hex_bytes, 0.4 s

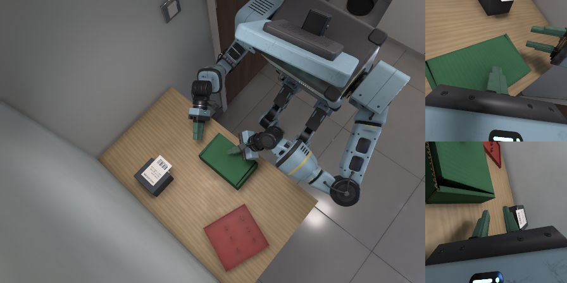R -180 1149 453, -13 40 -90, -34 -88 -34, 30. L -39 1148 380, -74 67 -2, -13 -11 99, 0. Base. Camera 2040, -9 93 35, 99 10 0

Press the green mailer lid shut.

4FA9E0AB6947398896BA0746824896800800800FFF800800800
